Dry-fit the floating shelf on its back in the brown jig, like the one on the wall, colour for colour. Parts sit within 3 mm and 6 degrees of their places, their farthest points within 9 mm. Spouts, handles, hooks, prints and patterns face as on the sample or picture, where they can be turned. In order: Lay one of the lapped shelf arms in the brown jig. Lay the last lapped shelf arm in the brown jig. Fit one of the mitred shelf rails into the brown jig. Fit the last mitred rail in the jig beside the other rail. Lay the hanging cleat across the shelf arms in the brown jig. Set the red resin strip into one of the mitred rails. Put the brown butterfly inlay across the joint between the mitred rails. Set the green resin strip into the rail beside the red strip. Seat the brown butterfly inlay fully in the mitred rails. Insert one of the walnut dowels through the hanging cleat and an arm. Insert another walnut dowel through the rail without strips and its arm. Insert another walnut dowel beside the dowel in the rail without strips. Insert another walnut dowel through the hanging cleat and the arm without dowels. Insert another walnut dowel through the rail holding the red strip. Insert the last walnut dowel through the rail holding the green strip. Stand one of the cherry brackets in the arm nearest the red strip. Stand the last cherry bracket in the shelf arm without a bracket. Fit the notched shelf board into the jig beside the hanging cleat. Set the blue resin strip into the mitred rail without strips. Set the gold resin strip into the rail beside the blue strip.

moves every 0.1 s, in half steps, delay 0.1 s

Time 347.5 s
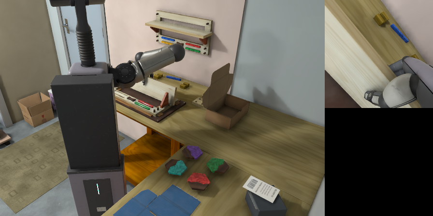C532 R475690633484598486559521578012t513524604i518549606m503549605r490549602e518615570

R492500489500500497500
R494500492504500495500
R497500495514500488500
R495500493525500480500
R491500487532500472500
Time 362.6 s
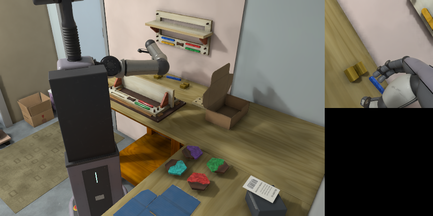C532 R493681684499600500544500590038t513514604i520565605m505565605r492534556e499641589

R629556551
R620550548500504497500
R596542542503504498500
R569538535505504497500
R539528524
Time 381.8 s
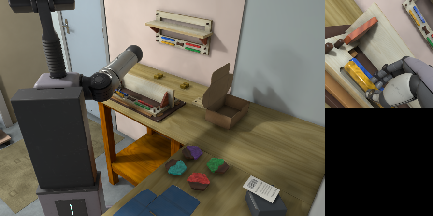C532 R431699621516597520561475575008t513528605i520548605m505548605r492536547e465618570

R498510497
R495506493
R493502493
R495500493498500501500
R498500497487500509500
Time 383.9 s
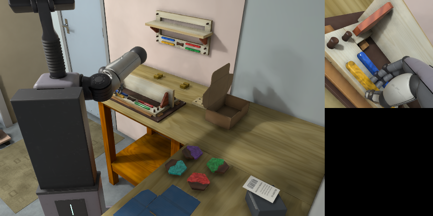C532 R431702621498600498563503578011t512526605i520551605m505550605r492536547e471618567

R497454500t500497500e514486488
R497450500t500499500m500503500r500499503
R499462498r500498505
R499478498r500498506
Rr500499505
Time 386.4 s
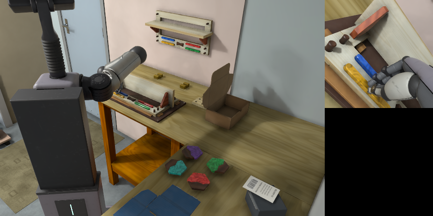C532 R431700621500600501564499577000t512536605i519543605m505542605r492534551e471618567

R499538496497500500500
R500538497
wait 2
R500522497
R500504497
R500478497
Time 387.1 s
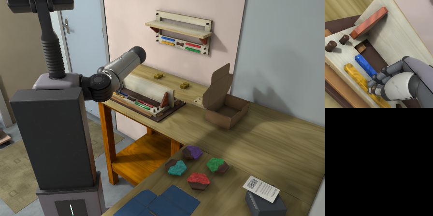C532 R431700621500600502564498577000t512536605i520541604m506541604r492535551e470618567

R502456499e512482486
R512454514m499497499
R520468525t501509497i499497499
R525496531t501510497m499496498
R525518531t501510496i498496498r500500499
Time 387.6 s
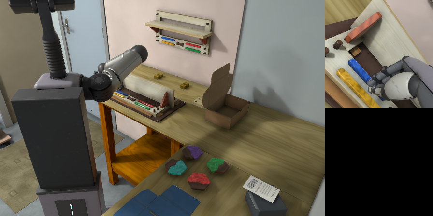C532 R432695623500600500564500577000t513537604i520543605m505542605r492535551e472616565

R515528521t501510496m500495497
R507528510t501511495i498495498r500501498
R501524502t501513495i498494498m499494497
R499522498t500506498i499497499m499497499r500501498
R499522498t500503499i500498500m499499500
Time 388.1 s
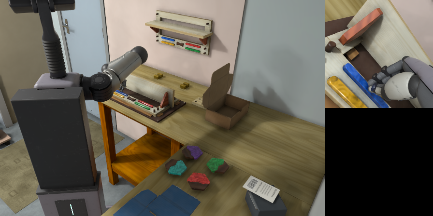C532 R436700627500600500564500577000t513538604i519543605m505542605r492536549e471618566

R499526498r500499501
R499532498t501506497i500498499m500498499r500499502
R499538498497500500500t501509497i500498499r500499503
R498538497
hold
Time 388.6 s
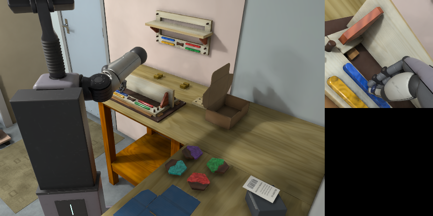C532 R436700627501600502564498577000t512536605i519542605m505541604r492535550e471619567

hold
R500538497
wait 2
R500518497t501505499i500503501m500502501
R500494497t501490501i502516503m501515503r500499502e508498494
R499462496t501473501i502529502m501527502r500499504e515484487
R500428490t501467499i501529501m501529501r500499504e523468477
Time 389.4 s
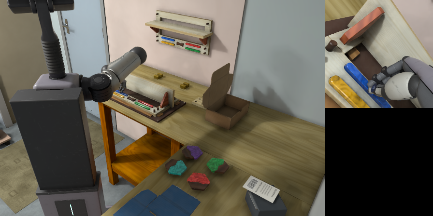C532 R436700627501600500564499577000t512533605i520545605m505547605r492534552e472618566

R497396465t500475499i499524499m500524499e529452465
R494384436m500513499e540450452
R490386409i499506499m500506499e546450443
R491394398m500501500e548460439
R493414407
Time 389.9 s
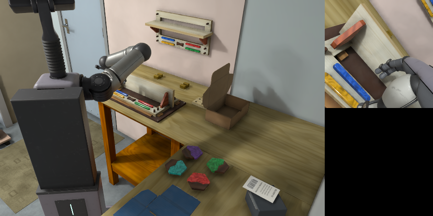C532 R435682620500600500564500577059t513504605i520576605m505576605r492534555e477611560

R493434424
R494460450
hold
R497492490
hold
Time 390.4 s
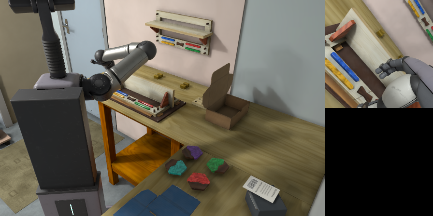C532 R434670606500600500564500577060t512503605i520576605m505575605r492534555e483606552

hold
hold
hold
hold
hold
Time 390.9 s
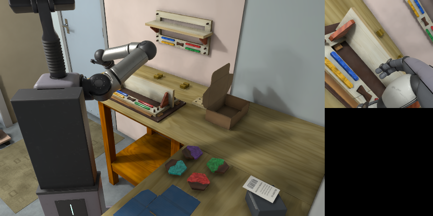C532 R434670606500600500564500577060t512503605i520576605m505575605r492534555e483606551

hold
hold
hold
hold
hold
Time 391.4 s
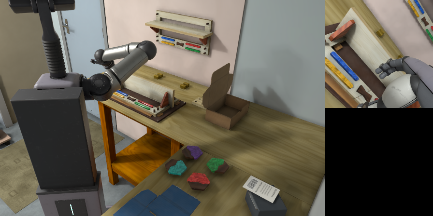C532 R434670606500600500564500577060t512503605i520576605m505575605r492534555e483606551

done
